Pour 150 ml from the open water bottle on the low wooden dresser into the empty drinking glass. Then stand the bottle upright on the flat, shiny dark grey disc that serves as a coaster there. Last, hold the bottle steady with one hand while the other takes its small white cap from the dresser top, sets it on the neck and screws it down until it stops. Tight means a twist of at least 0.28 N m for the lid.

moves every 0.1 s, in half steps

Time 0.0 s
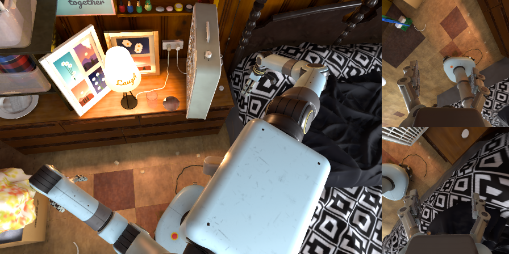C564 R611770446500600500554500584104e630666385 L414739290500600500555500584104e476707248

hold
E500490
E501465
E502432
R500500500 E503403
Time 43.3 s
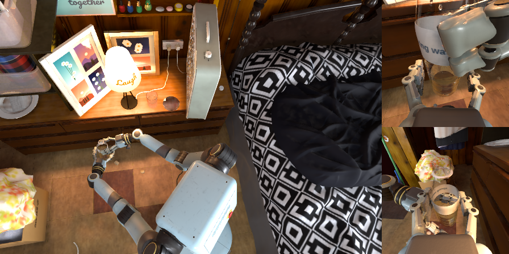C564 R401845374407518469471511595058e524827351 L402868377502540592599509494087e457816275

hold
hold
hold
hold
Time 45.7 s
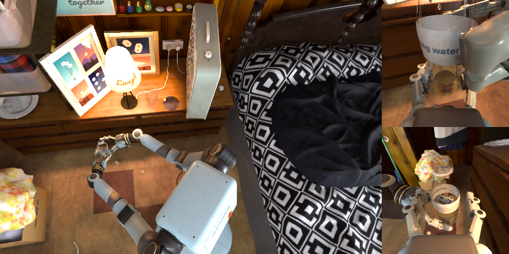C564 R402845374407518469471511595088e524827352 L402867377502540592599509494057e457816275

hold
hold
R504498501
R510498502
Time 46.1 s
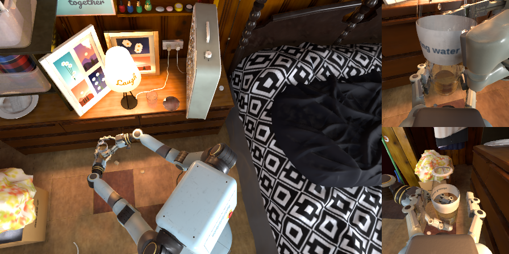C564 R402845374407518469471511595088e524827352 L402867377503540592599509494057e457816275

R523500507
R540500512
R564500516498498500500
R586498517496492501500
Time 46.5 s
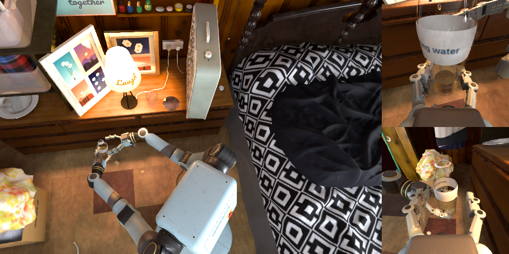C564 R412845377407519469470512595088e530830352 L402867377503540592599509493057e457816275

R594494508492484500500
R587488490484474501500
R580482477480468500500
R577482472477464502500
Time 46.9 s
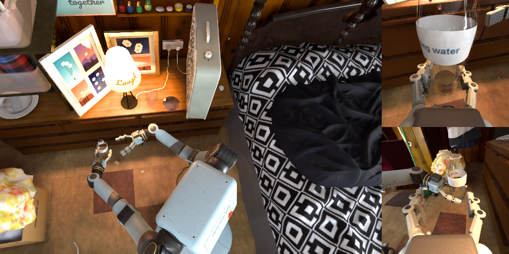C564 R429843375414514451455521587088e543833357 L402867377503540592599509494057e457816275

R579480472477464502500
R581480473476464499500
R583478471476464499500
R585478470476464499500
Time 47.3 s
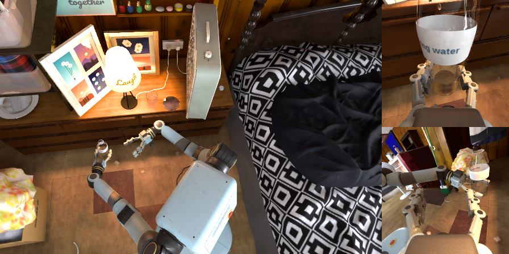C564 R445840369428505431436535569088e550833362 L403867377503540592599509493057e457816275

R587478470476466499500
R590476468474466499500
R594476469472466499500
R596476468472466497500
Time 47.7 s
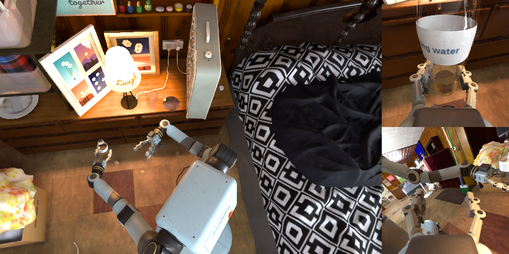C564 R463835363445493417424546546088e558833364 L402867377503540592599509494057e457816275

R601476464473466495500
R605474463473468495500
R611474462471470492474
R613476463471474490500
